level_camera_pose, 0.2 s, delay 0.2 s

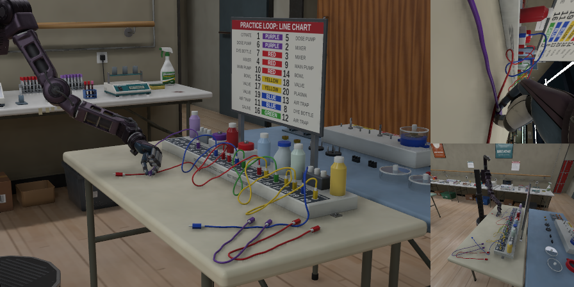R -210 515 1828, -1 68 -73, 98 -13 -13, 2, tips 11 27 104, 14 46 105, 6 37 60, -8 34 54, -18 33 49. Base. Camera 526, 0 22 97, 100 0 0
R447629707499568427598487487002t500500500i500500500m500500500r500500500l500500500 B500500500

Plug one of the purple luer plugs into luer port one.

R447629707499568427598487487000t503508498i501494498m500500496r500500497l501500497
